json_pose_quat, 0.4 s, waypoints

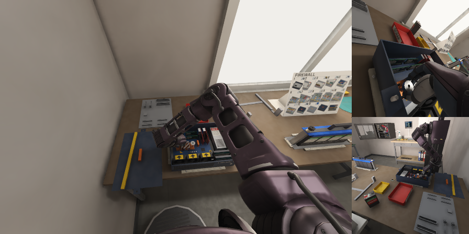R 455 -99 58, 0 0 -100, 46 -89 0, 18, tips 12 24 104, 19 55 105, 5 54 105, -9 35 47, -18 34 43. Base. Head -12 48. Camera 128 -18 659, 65 -14 -74, -21 -98 0
{"arm": {"position": [0.455, -0.099, 0.058], "rotation": [0.001, 0.972, 0.236, -0.001], "gripper": 0.018, "thumb": [0.012, 0.024, 0.104], "index": [0.019, 0.055, 0.105], "middle": [0.005, 0.054, 0.105], "ring": [-0.009, 0.035, 0.047], "little": [-0.018, 0.034, 0.043]}, "base": [0.000, 0.000, 0.000], "head": [-0.211, 0.837]}

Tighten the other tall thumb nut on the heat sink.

{"arm": {"position": [0.457, -0.099, 0.059], "rotation": [0.000, 0.959, 0.285, -0.001], "gripper": 0.020, "thumb": [0.011, 0.022, 0.104], "index": [0.019, 0.057, 0.105], "middle": [0.005, 0.056, 0.105]}, "head": [-0.208, 0.847]}
